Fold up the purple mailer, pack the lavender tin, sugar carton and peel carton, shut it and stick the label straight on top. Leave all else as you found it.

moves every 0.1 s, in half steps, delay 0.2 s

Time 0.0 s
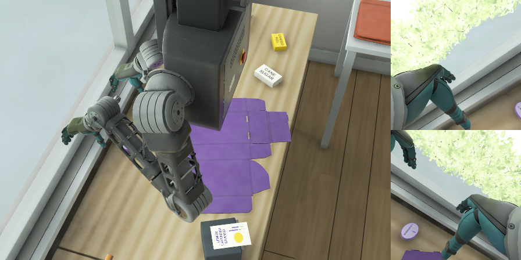C551 R436814539500600499405501530096t515488623i521606624m504606625r487607622e523798591 L405816491500600500595500469096t515512623i521394624m504394625r487393622e490802426

hold
R500496500 L500496500
R500488500e500488500 L500488500e500488500
R500476500e500474500 L500476500e500474500
R500464500e502460501 L500464500e501460498
R500454500e498458499 L500454500e500456500
R500444500e495456498 L500444500e496456505
R500444500e495458498 L500444500e496458505
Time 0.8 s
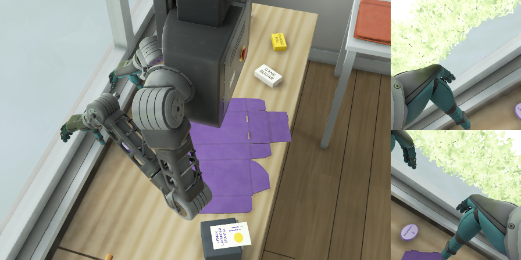C551 R436806539501600499405501530096t515488623i521606624m504606625r487607622e522791591 L406809491500600500595500469096t515512623i521394624m504394625r487393622e490796426

R500454500e498458499 L500454500e499458502
R500458500e500458500 L500460500e500458500
R500458500e500458500 L500458500e500458500
R500458500e500456500 L500458500e500456500
R500458500e500456500 L500456500e500456500
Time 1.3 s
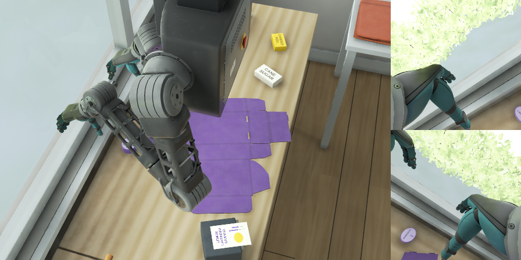C551 R436795539501600499405501530096t515488623i521606624m504606625r487607622e522781590 L405798491500600500595500469096t515512623i521394624m504394625r487393622e489785426

R500460500e502456501 L500460500e501456498
R500458500e501456498 L500458500e500456500
R500458500e500456500 L500458500e500456500
R500458500e500456500 L500458500e500456500
R500456500e500456500 L500456500e500456500
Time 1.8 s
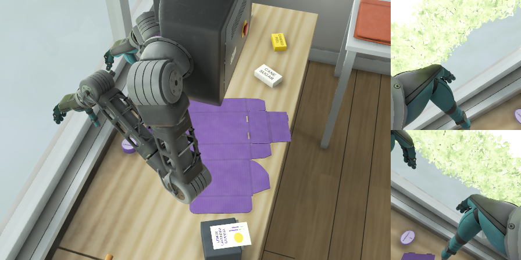C551 R436784539501600499405501530096t515488623i521606624m504606625r487607622e522769590 L405787491500600500595500469096t515512623i521394624m504394625r487393622e489774426

R500454500e500456500 L500456500e500456500
R500456500e500456500 L500456500e500456500
R500458500e500456500 L500458500e500456500
R500464500e504456502 L500462500e503456497
R500472500e505458502 L500474500e504458495
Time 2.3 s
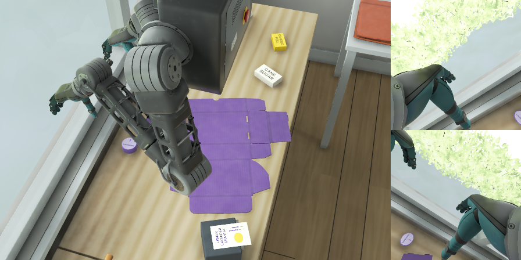C551 R436773539500600499405501530096t515488623i521606624m504606625r487607622e522758590 L405776491500600500595500469096t515512623i521394624m504394625r487393622e489763426

R500486500e504474502 L500486500e504474495
L500496500
hold
hold
hold
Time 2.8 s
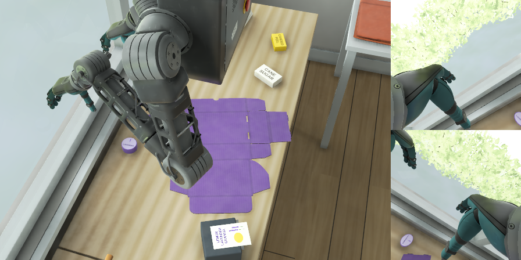C551 R436769539501600499405501530096t515488623i521606624m504606625r487607622e523753591 L405771491500600500595500469096t515512623i521394624m504394625r487393622e490757426

hold
R520542509500496500500 L522540486500502500500e510484439
R540584518500492500500 L542584470500506500500e535466402
R558612522500490500500 L560610459500508500500e557452401
R556608523500492500500 L558606463500506500500e563450427
R552606525500492500500 L557604462500506500500e556450439
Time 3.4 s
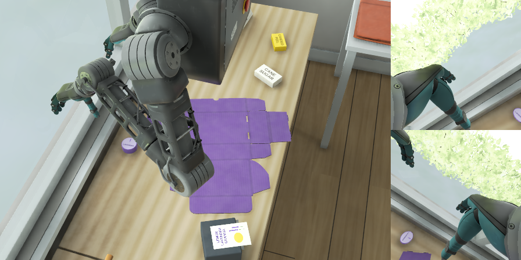C551 R443782542500600499404501526096t515488623i521606624m504606625r487607622e533747598 L412785486501600500594499466096t515512623i521394624m504394625r487393622e496752412

R557604525500490500500 L560602459500508500500
R560600527500486500500 L564598454500510500500
R564596529500482500500 L567592453500514500500
R569594531499478502500e523454537 L571590449500516500500
R574592531499476502500e518458532 L576586448502518501500
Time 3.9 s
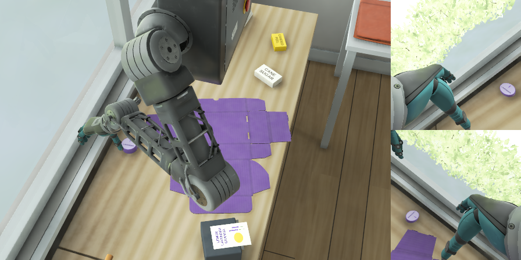C551 R458808548501600500401501516096t515488623i521606624m504606625r487607622e544735608 L428810475500600500591499458096t515512623i521394624m504394625r487393622e507740398

R578590532500476500500e515464524 L578584447502518501500
R571582532500476500500 L573576449500518500500
R546554520500484500500 L546550466
R520522509 L518518488500504500500
hold
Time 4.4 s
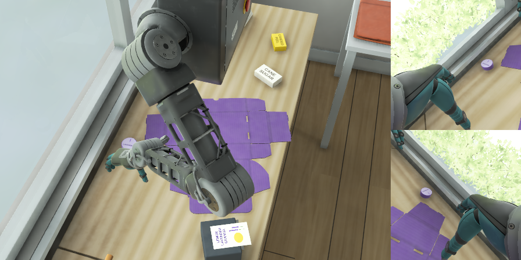C551 R475828555500600500400500497096t515488623i521606624m504606625r487607622e548727613 L445828464500600500584500446096t515512623i521394624m504394625r487393622e513730391

R497498501
hold
L500500500 B500499496
B500496485
B500492469
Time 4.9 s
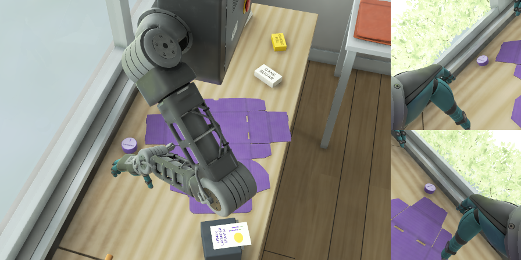C551 R476829556500600500400500496096t515488623i521606624m504606625r487607622e549727613 L445829463500600500584500446096t515512623i521394624m504394625r487393622e513730391

B500488453
B501484440
B502482431
B503481425
B503481425
